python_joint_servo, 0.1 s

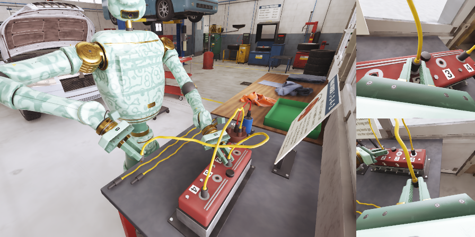R joints 37 87 -62 129 30 -33 67, 439 -326 230, 75 26 -61, 35 -94 2, 15. L joints 46 -3 -57 55 0 -33 55, 643 -69 136, 81 -38 -44, -42 -91 0, 20. Torso joints 416. Base. Camera 819 -580 588, -57 68 -46, 78 63 -2
right.servo_j([0.639, 1.512, -1.084, 2.250, 0.525, -0.574, 1.161])
right.gripper.move(0.015)
left.servo_j([0.805, -0.050, -0.986, 0.960, 0.002, -0.574, 0.967])
left.gripper.move(0.020)
torso.move(0.416)
base.move(0.000, 0.000, 0.000)

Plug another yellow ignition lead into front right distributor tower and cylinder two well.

right.servo_j([0.642, 1.511, -1.083, 2.247, 0.532, -0.572, 1.155])
right.gripper.move(0.000)
left.servo_j([0.809, -0.055, -0.992, 0.938, 0.019, -0.573, 0.961])
left.gripper.move(0.000)
